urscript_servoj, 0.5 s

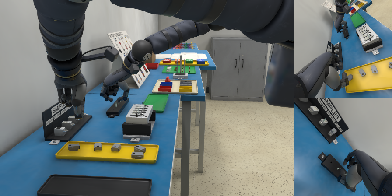R joints 91 33 -111 84 55 -46 44, 665 -165 34, 10 -22 -97, 92 40 0, 6, tips 18 32 107, 18 63 108, 7 43 74, -10 40 66, -21 39 59. L joints 108 47 -124 99 110 -32 -17, 557 167 90, 0 0 -100, -56 83 0, 10, tips 18 -29 107, 17 -65 108, 6 -44 74, -10 -41 66, -21 -39 59. Torso joints 686. Base. Camera 73 739 331, 44 -86 -26, -89 -45 -1
servoj([1.5875, 0.5764, -1.9413, 1.4735, 0.9560, -0.8091, 0.7615]) # right
rq_move(238) # right
set_thumb([0.018, 0.032, 0.107]) # right
set_index([0.018, 0.063, 0.108]) # right
set_middle([0.007, 0.043, 0.074]) # right
set_ring([-0.010, 0.040, 0.066]) # right
set_little([-0.021, 0.039, 0.059]) # right
servoj([1.8815, 0.8288, -2.1643, 1.7336, 1.9165, -0.5556, -0.2898]) # left
rq_move(227) # left
set_thumb([0.018, -0.029, 0.107]) # left
set_index([0.017, -0.065, 0.108]) # left
set_middle([0.006, -0.044, 0.074]) # left
set_ring([-0.010, -0.041, 0.066]) # left
set_little([-0.021, -0.039, 0.059]) # left
set_torso([0.686])
set_base([0.000, 0.000, 0.0000])

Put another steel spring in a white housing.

servoj([1.5580, 0.5708, -1.9415, 1.4585, 0.9259, -0.7940, 0.7766]) # right
rq_move(246) # right
set_thumb([0.018, 0.035, 0.106]) # right
set_index([0.019, 0.060, 0.106]) # right
set_ring([-0.010, 0.041, 0.065]) # right
set_little([-0.021, 0.040, 0.059]) # right
set_middle([0.006, -0.044, 0.073]) # left
set_base([0.000, 0.000, 0.0002])
